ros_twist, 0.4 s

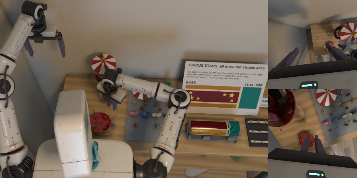R 444 -64 139, 1 0 -100, -53 -85 -1, 22. L 559 215 398, 0 0 -100, 0 -100 0, 128. Base. Camera -253 -147 1483, 51 -1 -86, 2 -100 3

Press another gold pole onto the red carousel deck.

right_twist: {linear: {x: 0.079, y: -0.208, z: -0.020}, angular: {x: 0.00, y: 0.01, z: 0.61}}
right_gripper: {position: 0.022}
left_twist: {linear: {x: 0.000, y: 0.000, z: 0.000}, angular: {x: 0.00, y: 0.00, z: 0.00}}
left_gripper: {position: 0.128}
cmd_vel: {linear: {x: 0.000, y: 0.000}, angular: {z: 0.000}}
